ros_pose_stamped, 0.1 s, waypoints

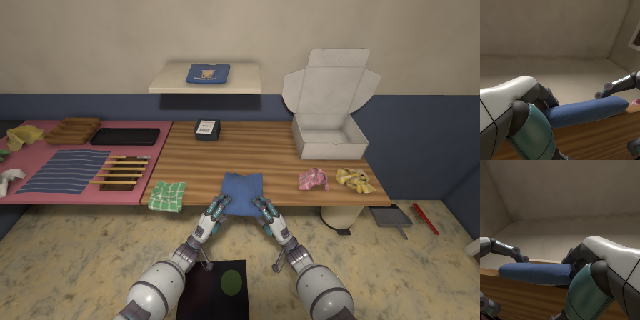R 677 -69 746, 76 65 -5, 4 3 100, 85, tips 21 5 153, 30 110 155, 5 111 154. L 685 54 750, 77 -63 -5, -4 3 -100, 84, tips 21 -6 153, 30 -110 154, 6 -110 154. Base. Head 0 43. Camera 164 0 1504, 73 0 -68, 0 -100 0
right_pose: {position: {x: 0.6770, y: -0.0692, z: 0.7464}, orientation: {x: 0.303, y: 0.658, z: 0.627, w: 0.286}}
right_gripper: {position: 0.0847}
right_thumb: {thumb_x: 0.0210, thumb_y: 0.0054, thumb_z: 0.1528}
right_index: {index_x: 0.0297, index_y: 0.1103, index_z: 0.1547}
right_middle: {middle_x: 0.0053, middle_y: 0.1106, middle_z: 0.1543}
left_pose: {position: {x: 0.6851, y: 0.0540, z: 0.7499}, orientation: {x: -0.310, y: 0.655, z: -0.622, w: 0.297}}
left_gripper: {position: 0.0839}
left_thumb: {thumb_x: 0.0214, thumb_y: -0.0055, thumb_z: 0.1534}
left_index: {index_x: 0.0300, index_y: -0.1095, index_z: 0.1543}
left_middle: {middle_x: 0.0058, middle_y: -0.1101, middle_z: 0.1544}
base: {forward: 0.0000, left: 0.0000, turn_left: 0.000}
head: {pan: -0.001, tilt: 0.752}

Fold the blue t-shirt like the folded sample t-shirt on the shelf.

right_pose: {position: {x: 0.6684, y: -0.0699, z: 0.7468}, orientation: {x: 0.306, y: 0.659, z: 0.626, w: 0.283}}
right_gripper: {position: 0.0819}
right_thumb: {thumb_x: 0.0211, thumb_y: 0.0055, thumb_z: 0.1529}
right_index: {index_x: 0.0298, index_y: 0.1071, index_z: 0.1540}
right_middle: {middle_x: 0.0054, middle_y: 0.1085, middle_z: 0.1551}
left_pose: {position: {x: 0.6736, y: 0.0543, z: 0.7500}, orientation: {x: -0.312, y: 0.659, z: -0.616, w: 0.298}}
left_thumb: {thumb_x: 0.0215, thumb_y: -0.0057, thumb_z: 0.1534}
left_index: {index_x: 0.0300, index_y: -0.1086, index_z: 0.1542}
left_middle: {middle_x: 0.0058, middle_y: -0.1099, middle_z: 0.1544}
base: {forward: 0.0004, left: 0.0000, turn_left: 0.000}
head: {pan: -0.003, tilt: 0.752}
